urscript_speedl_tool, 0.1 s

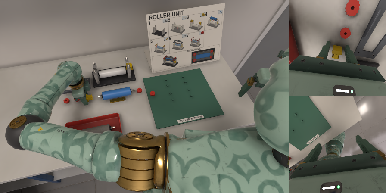R 426 517 325, 0 100 0, 99 0 -16, 110. L -295 710 426, 1 100 -1, -20 1 98, 46. Base. Camera 1584, 0 85 53, 100 0 0

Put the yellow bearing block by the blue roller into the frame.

speedl(in_tool([0.000, 0.000, 0.000, 0.00, 0.00, 0.00]), a=5) # right
rq_move(0) # right
speedl(in_tool([0.005, -0.002, 0.003, 0.00, 0.00, 0.00]), a=5) # left
rq_move(239) # left
set_base([0.000, 0.000, 0.00])
